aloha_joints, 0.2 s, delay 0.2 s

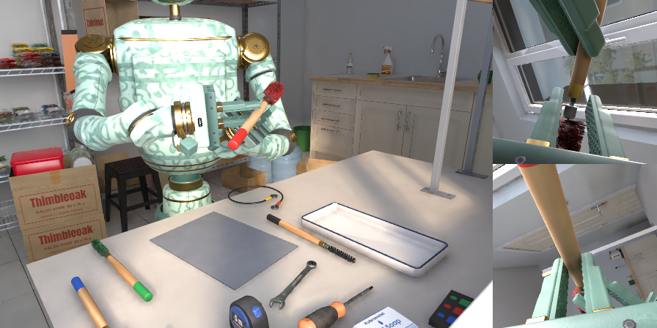R joints 63 5 -42 62 136 -60 44, 605 104 340, 9 99 6, -20 7 -98, 16. L joints 31 15 -47 106 68 76 -59, 555 141 345, 80 26 55, 28 65 -71, 24. Torso joints 304. Base. Camera 1294 -78 462, -93 22 -31, 24 97 -2
[0.533, 0.263, -0.825, 1.842, 1.180, 1.321, -1.028, 0.22, 1.107, 0.085, -0.729, 1.086, 2.366, -1.042, 0.762, 0.14, 0.304, 0.000, 0.000, 0.000]

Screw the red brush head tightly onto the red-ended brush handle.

[0.492, 0.118, -0.750, 1.917, 1.305, 1.383, -1.213, 0.22, 1.107, 0.086, -0.729, 1.088, 2.365, -1.041, 0.763, 0.00, 0.304, 0.000, 0.000, 0.000]
